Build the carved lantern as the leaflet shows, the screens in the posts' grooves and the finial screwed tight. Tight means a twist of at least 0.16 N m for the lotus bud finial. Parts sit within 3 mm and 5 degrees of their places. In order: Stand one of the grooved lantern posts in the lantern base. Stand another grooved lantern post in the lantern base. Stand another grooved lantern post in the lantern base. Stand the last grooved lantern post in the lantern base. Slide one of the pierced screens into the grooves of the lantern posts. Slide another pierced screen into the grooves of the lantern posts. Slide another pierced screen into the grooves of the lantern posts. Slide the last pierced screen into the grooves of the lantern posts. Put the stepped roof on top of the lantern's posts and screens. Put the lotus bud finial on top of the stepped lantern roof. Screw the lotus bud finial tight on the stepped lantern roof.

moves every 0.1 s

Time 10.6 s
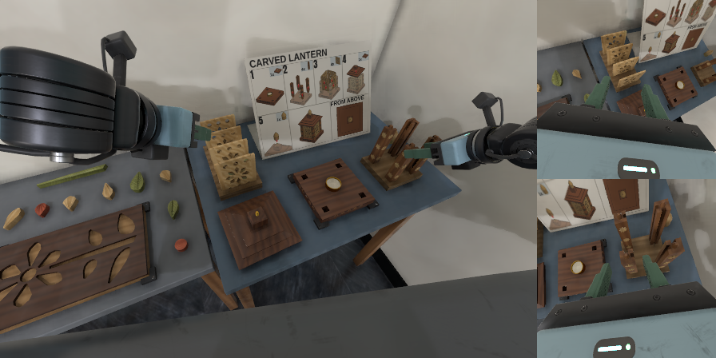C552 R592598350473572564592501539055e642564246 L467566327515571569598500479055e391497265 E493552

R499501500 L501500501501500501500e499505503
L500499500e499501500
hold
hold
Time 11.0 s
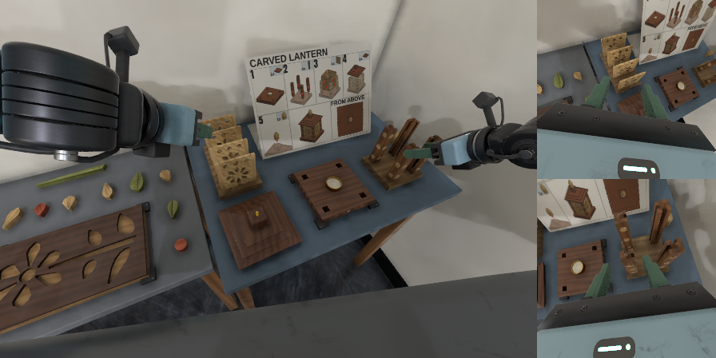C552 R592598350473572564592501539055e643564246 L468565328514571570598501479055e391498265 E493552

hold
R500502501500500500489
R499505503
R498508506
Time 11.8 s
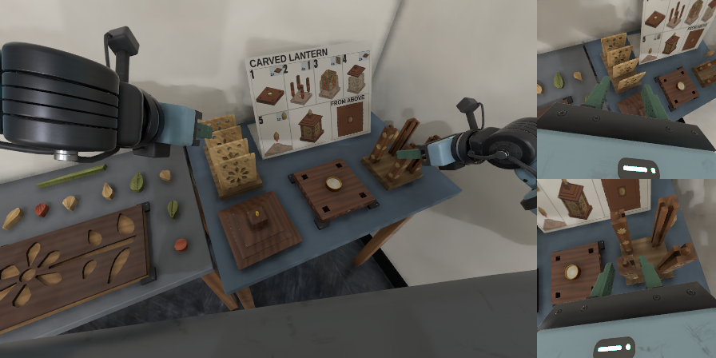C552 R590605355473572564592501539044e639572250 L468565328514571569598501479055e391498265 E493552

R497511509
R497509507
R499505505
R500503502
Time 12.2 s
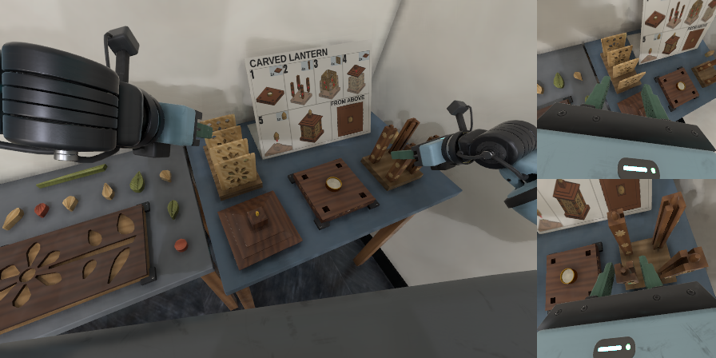C552 R589608358473572564592501539044e636576252 L468565328514571569598501479055e391498265 E493552

hold
hold
R500500500500500500460
R500499500500500500460
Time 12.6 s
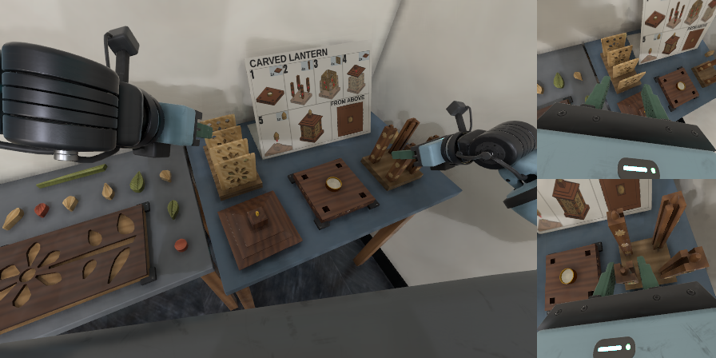C552 R589608358473572564592501539030e636576252 L468565328514571569598501479055e391498265 E493552

R500499500500500500463
hold
hold
R500497500
R500493500
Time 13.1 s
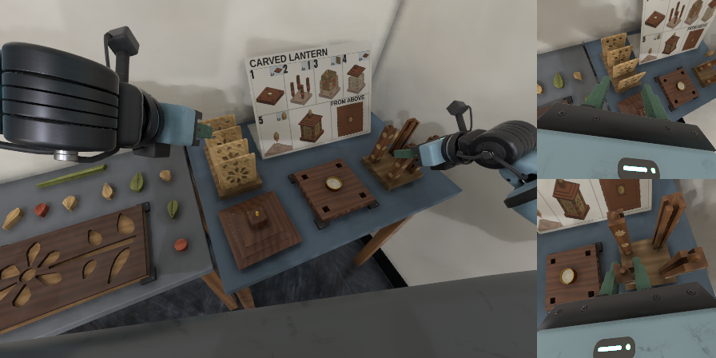C552 R589607358473572564592501539024e636576252 L468565328514571569598501479055e391498265 E493552

R500487500
R499483499
R496479498
R491479495
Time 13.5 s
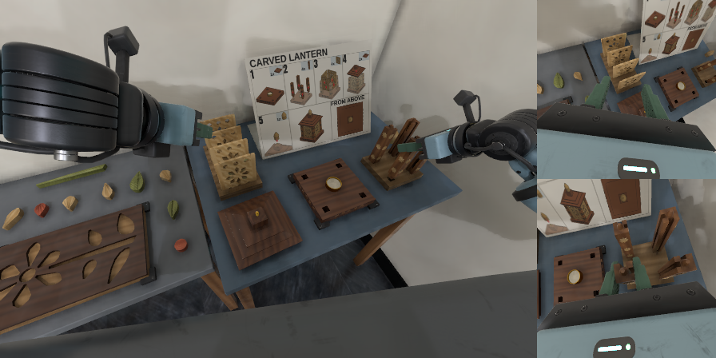C552 R589601357473572564592501539024e637573253 L468565328514571569598501479055e391498265 E493552

R482483491
R473489486
R464493482
R457497478
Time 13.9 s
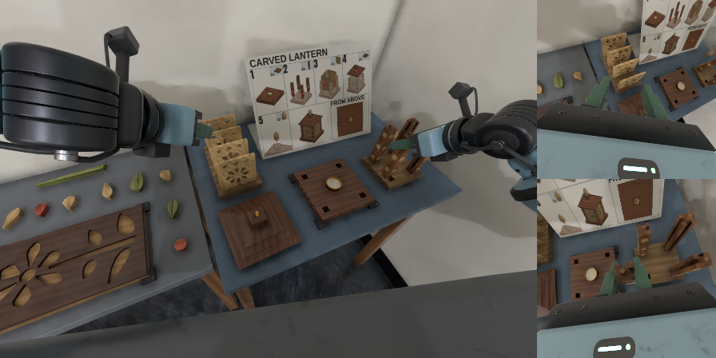C552 R578595351473572564592501539024e636574255 L468565328514571569598501479055e391498265 E493552

R455499477
R454499477
R454499477
R454499477
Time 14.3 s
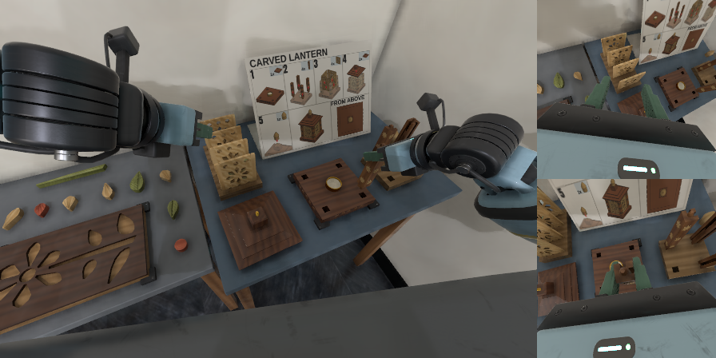C552 R558594341473572564592501539024e630582261 L468565328514571569598501479055e391498265 E493552

R455499477
R458500478
R465504482
R474508487
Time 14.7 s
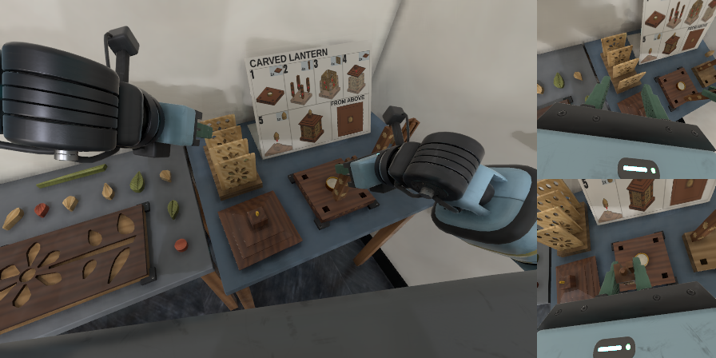C552 R541594332473572564592501539024e618591268 L468565328514571569598501479055e391498265 E493552

R485511492
R493512496
R497511498
R499507500
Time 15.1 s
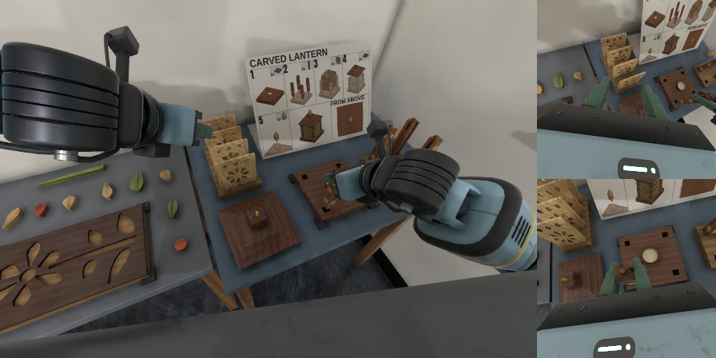C552 R536599330472572564592501539024e615595268 L468565328514571569598501479055e391498265 E493552

hold
R500501500
hold
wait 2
R500501500
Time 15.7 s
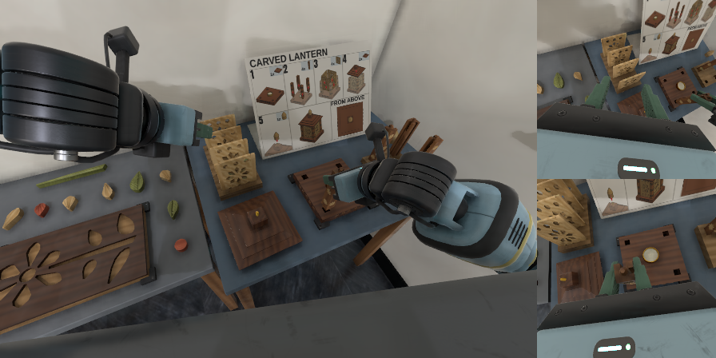C552 R536600330472572564592501539024e615595267 L468565328514571569598501479055e391498265 E493552

R500502500
R501504500
R501505501
R500506500
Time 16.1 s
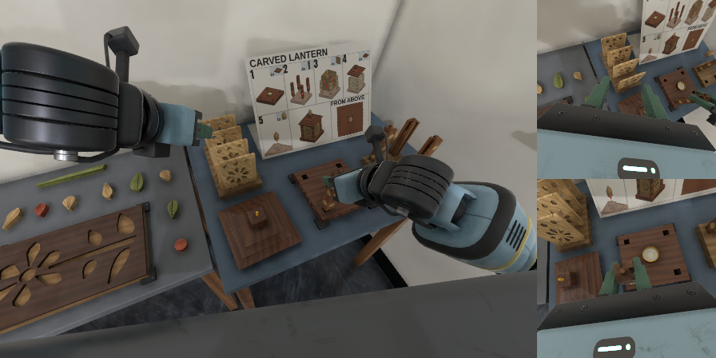C552 R536602330472572564592501539024e615595266 L468565328514571569598501479055e391498265 E493552

R499506500
R500506500
R500505500
R500505500
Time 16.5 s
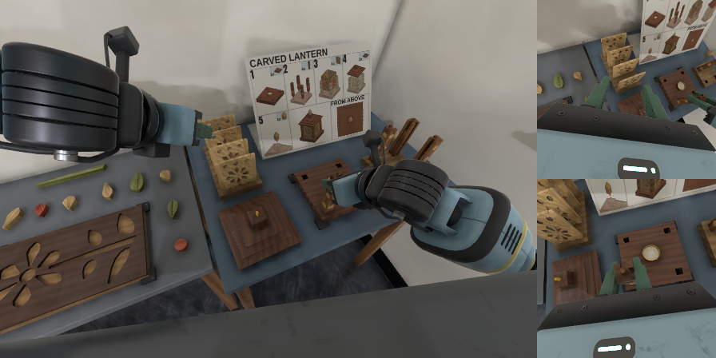C552 R536604330472572564592501539024e616596265 L468565328514571569598501479055e391498265 E493552

R500505500
R500505500
R500505500
R500505500
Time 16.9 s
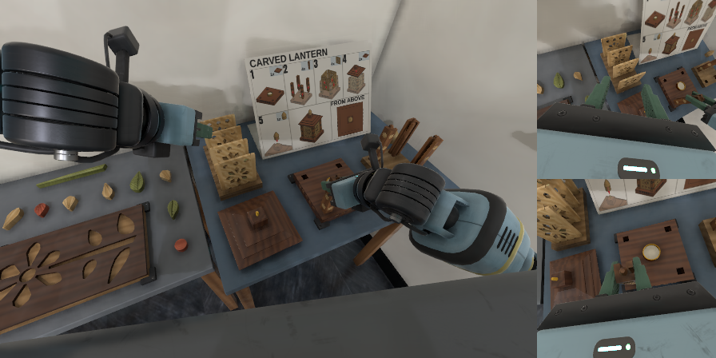C552 R536606330472572564592501539024e616597264 L468565328514570570598501479055e391498265 E493552

R500504500
R500500500
hold
hold
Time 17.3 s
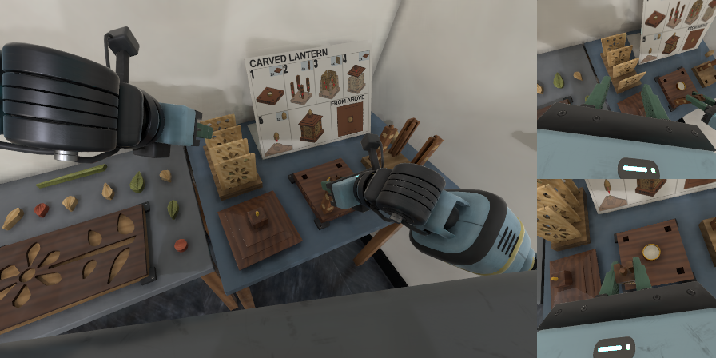C552 R536606330472572564592501539024e616597264 L468565328514571569598501479055e391498265 E493552

hold
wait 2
R500500500500500500520
hold
hold
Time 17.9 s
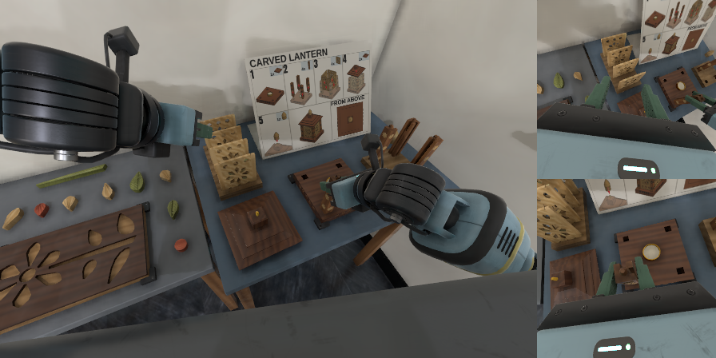C552 R536606330472572564592501539037e616597264 L468565328514571569598501479055e391498265 E493552

R500500500499500500500
hold
R500497499
R501494498
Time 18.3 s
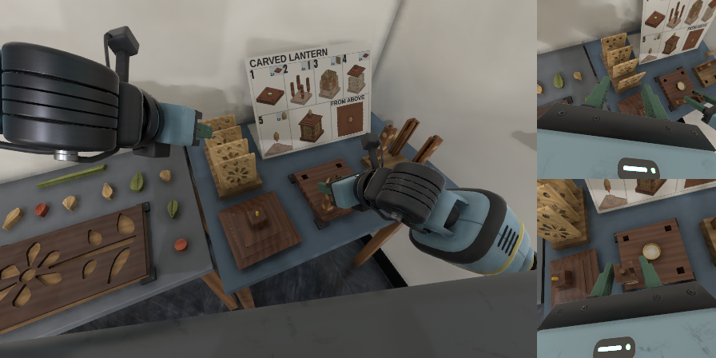C552 R536606330472572563592501539044e616597264 L468565328514571569598501479055e391498265 E493552

R502487497
R502481496
R502475494
R503470494500500500511
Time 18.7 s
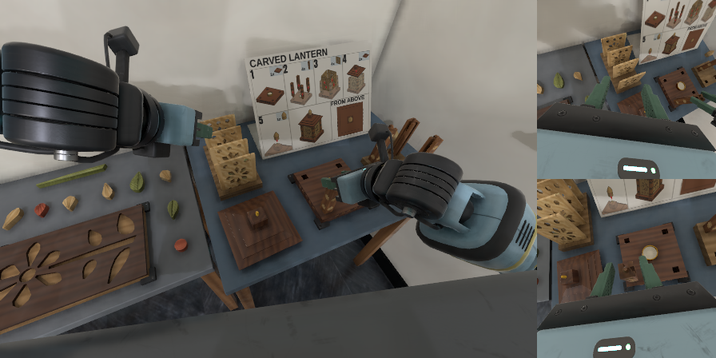C552 R537598328472572563592501539044e616594267 L468565328514571569598501479055e391498265 E493552

R507469498
R512472504
R520480512
R528487520501500500500
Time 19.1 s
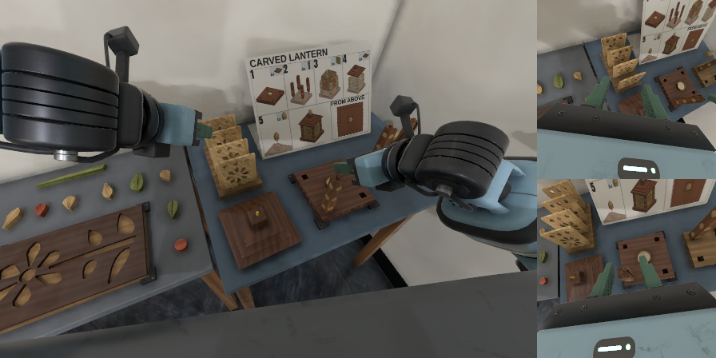C552 R542586329473572563592501539044e618588271 L468565328514570570598501479055e391498265 E493552

R535495526
R540501530
R542503532
R542503532
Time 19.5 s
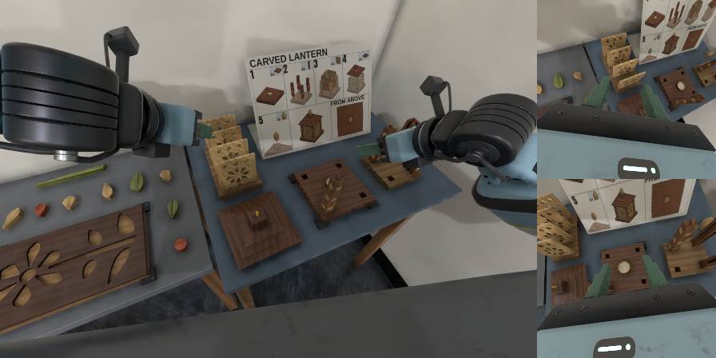C552 R558586342472572564592501539055e628582264 L468565328514570570598501479055e391498265 E493552

R542503531501501501500
R542504531
R540505531
R537506530
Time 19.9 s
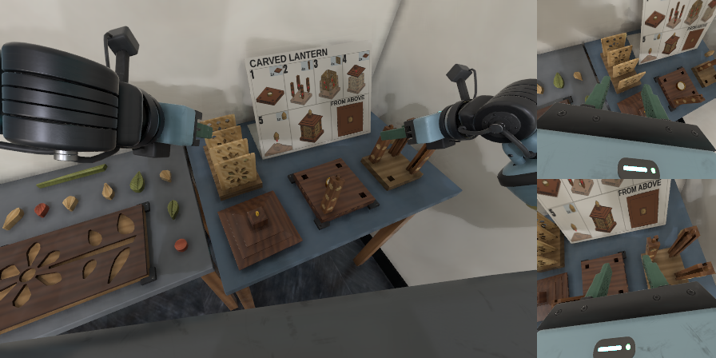C552 R576588356472571564592502538055e632578261 L468565328514570570598501479055e391498265 E493552

R530510526
R521514521501500500500
R511517515
R503518510
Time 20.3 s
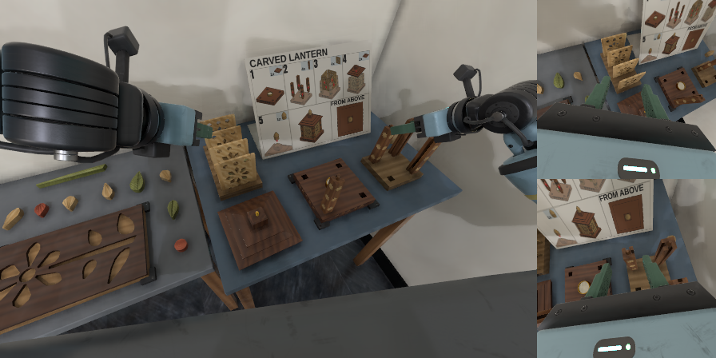C552 R586593365472571565592501538055e631579262 L468565328514571569598501479055e391498265 E493552

R499516506
R499511503
hold
R500502500
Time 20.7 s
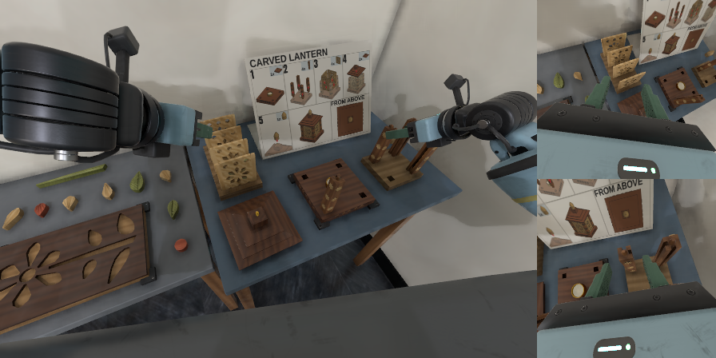C552 R586598367472571565592501538055e630581262 L468565328514571569598501479055e391498265 E493552

hold
hold
R499502502500500500489
R498504504
R496507508
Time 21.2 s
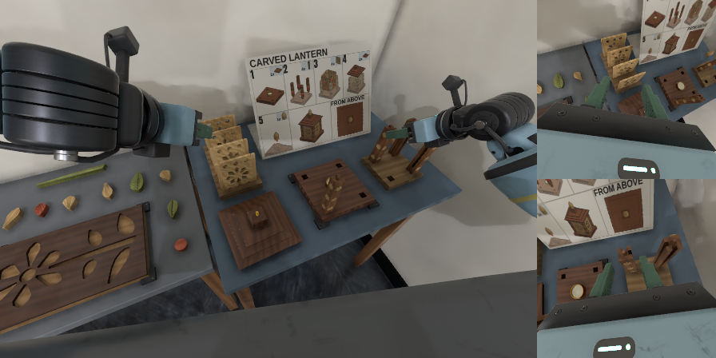C552 R585599368472571565592501538044e629581263 L468565328514571570598501479055e391498265 E493552

R495510510
R495512512
R495512512500499500500
R495511512
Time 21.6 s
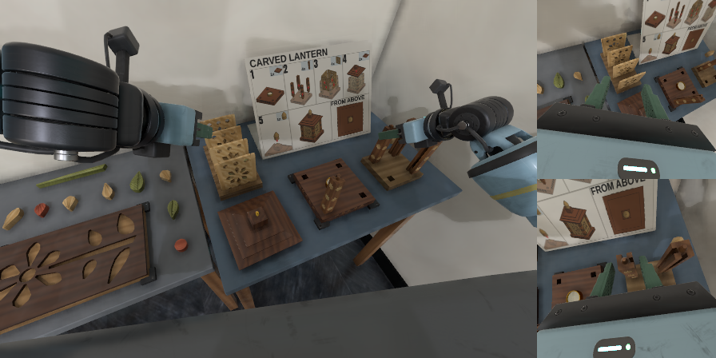C552 R583604373472571565592501539044e625584267 L468565328514571569598501479055e391498265 E493552

R495511511
R496509508
R498505505
R499503503
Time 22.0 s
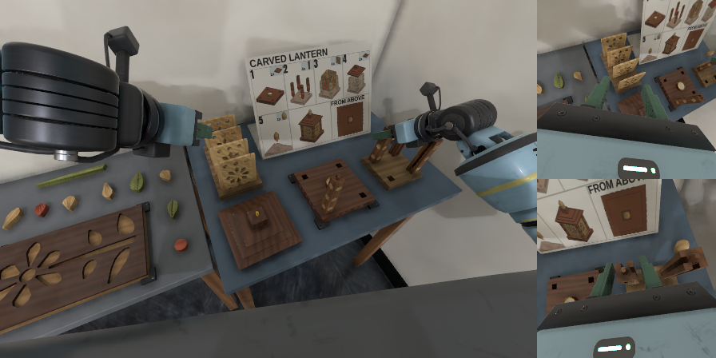C552 R581607376472571565592501539044e622586269 L468565328514571569598501479055e391498265 E493552

hold
R500500500
R500500499500500500460
R500500500500500500460
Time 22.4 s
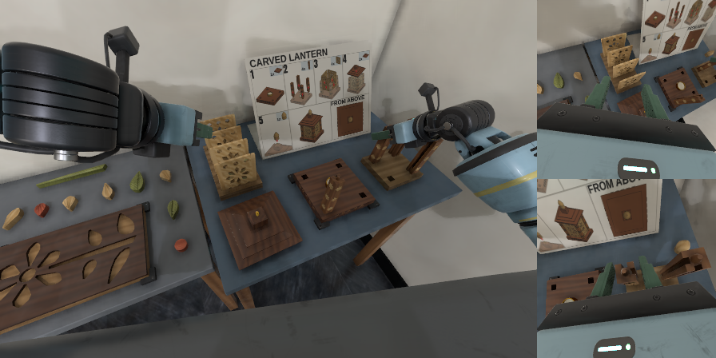C552 R581608376472571565592501539036e621586269 L468565328514571569598501479055e391498265 E493552

R500500500500500500460
R500500500500500500472
hold
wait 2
R500497500
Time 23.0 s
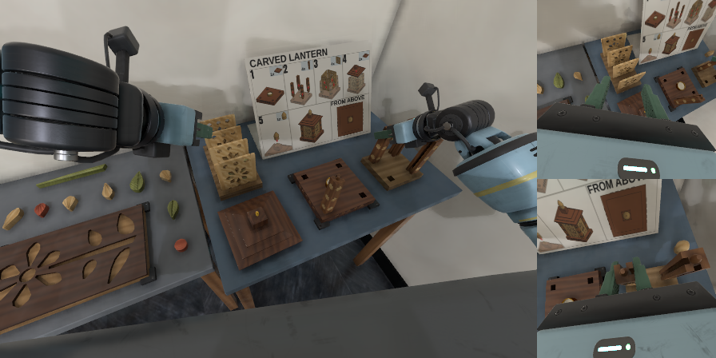C552 R581607377472571565592501539024e621586269 L468565328514571569598501479055e391498265 E493552

R500493500
R500487500
R499482499
R499479499500498501500
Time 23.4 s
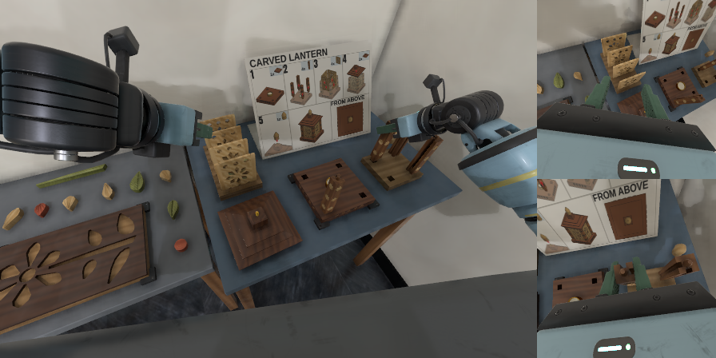C552 R581601376471571565592501539024e622584270 L468565328514571569598501479055e391498265 E493552

R498479497500496501500
R497483494500493500500
R495488491500490500500
R492493488500486500500
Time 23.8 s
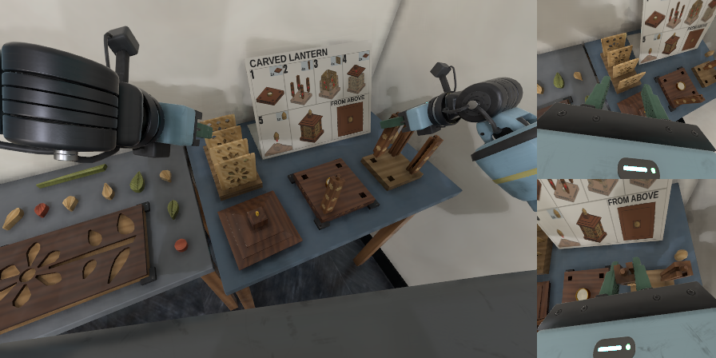C552 R579595373464571561586502550024e624581271 L468565328514571570598501479055e391498265 E493552

R490496486501483500500
R490499484501481500500
R490500484500481501500
R490499484500482501500
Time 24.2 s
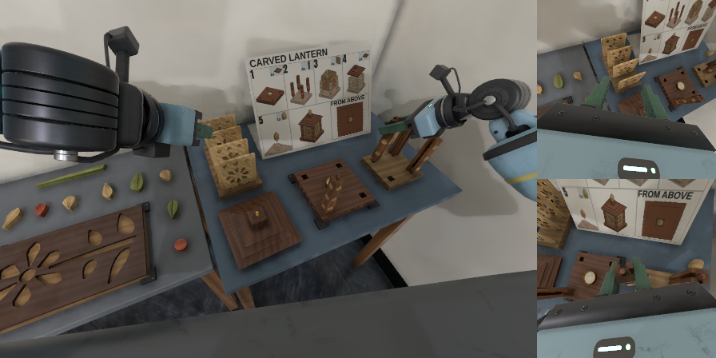C552 R575595366448570549570501572024e626580269 L468565328514571569598501479055e391498265 E493552

R490499484500482500500
R491499483500481500500
R491499483500481500500
R491499483500482500500
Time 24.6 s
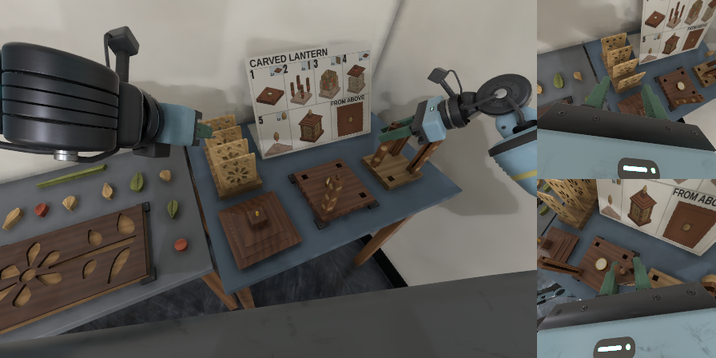C552 R571594359437570533547500588024e626579270 L468565328514571569598501479055e391498265 E493552

R491499483500482501500
R491499483500482501500
R491499483500482500500
R492499483500481500500
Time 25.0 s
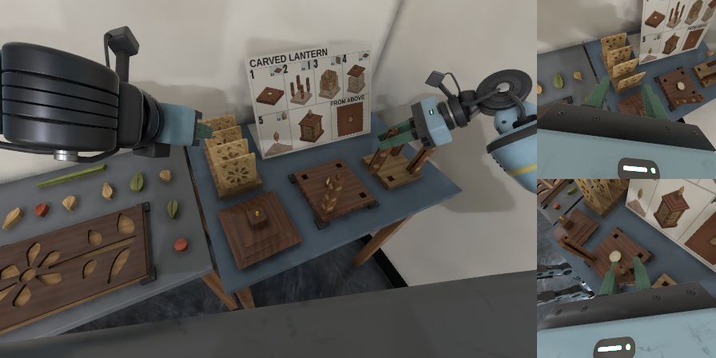C552 R567594352430570515522500598024e625579271 L468565328514571569598501479055e391498265 E493552

R492500482500481500500
R492499483500482500500
R492499483500482500500
R492499482500481500500
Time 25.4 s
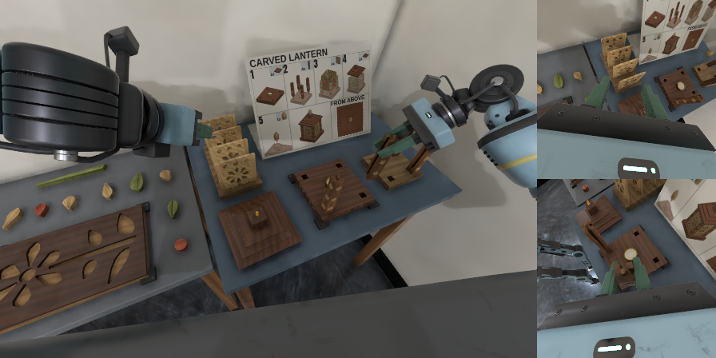C552 R564594344429570496494500600024e623579275 L468565328514571569598501479055e391498265 E493552

R493499482500482500500
R494500483500483500500
R494501485500483501500
R495505488500486501500e497497505
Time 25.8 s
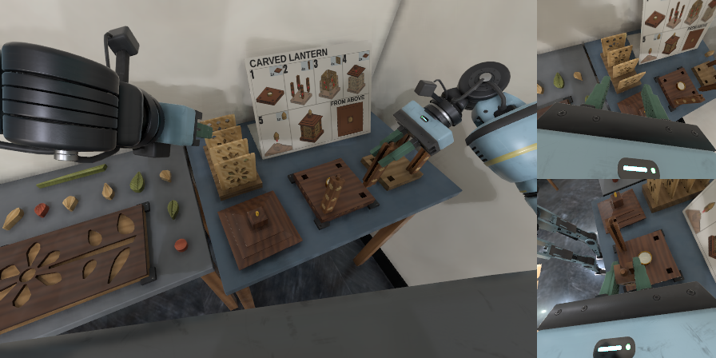C552 R561594337432569478469500595024e620579278 L468565328514571570598501479055e391498265 E493552

R496508491500490500500e500496502
R499511494500494500500
R499512497500497500500
R499510499
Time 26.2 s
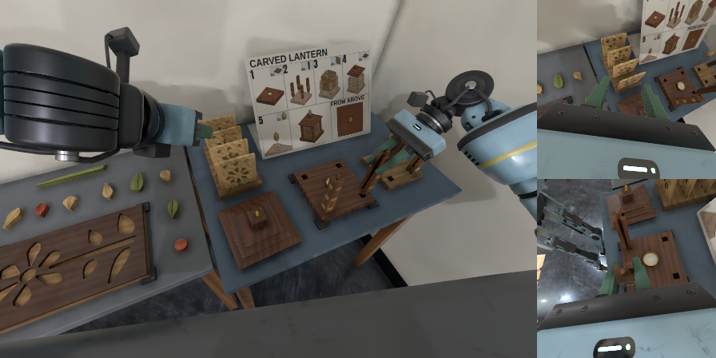C552 R560599335434570473461500592024e620579278 L468565328514571569598501479055e391498265 E493552

R500506500
R500503500
hold
R500500500
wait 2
R501501500500500499500
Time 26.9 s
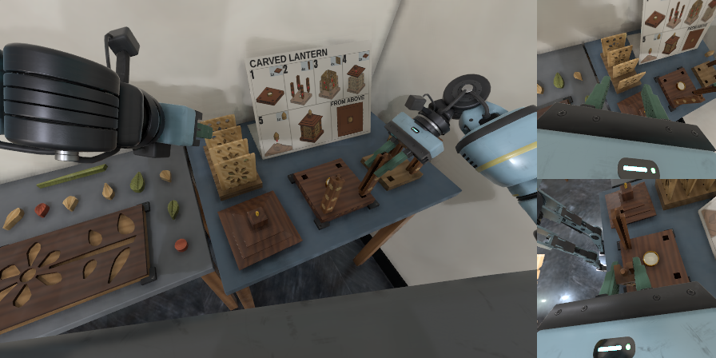C552 R560600335434570473462500592024e620579278 L468565328514571569598501479055e391498265 E493552

R501502500
R501504501500500499500
R501505501500500498500
R501505500
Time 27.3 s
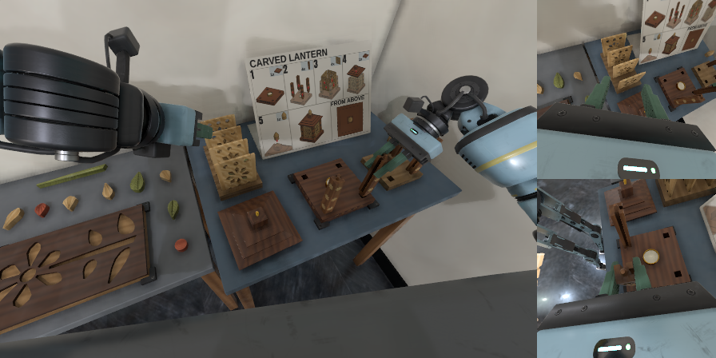C552 R561602335435571473462500592024e619579278 L468565328514571569598501479055e391498265 E493552

R500505500
R500505500
R500505500
R500505500
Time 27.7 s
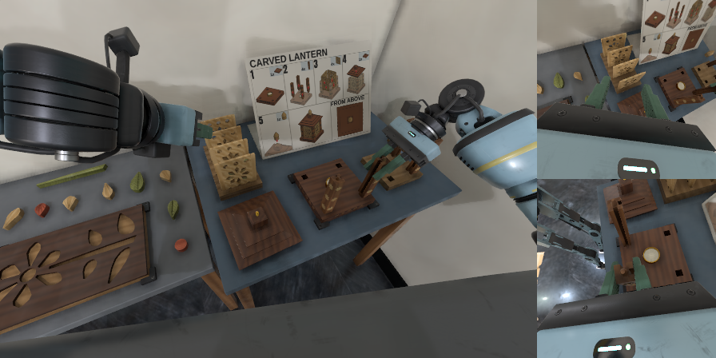C552 R561604335436571473461501592024e619580278 L468565328514571569598501479055e391498265 E493552

R500506500
R500506500
R500505500
R500505500
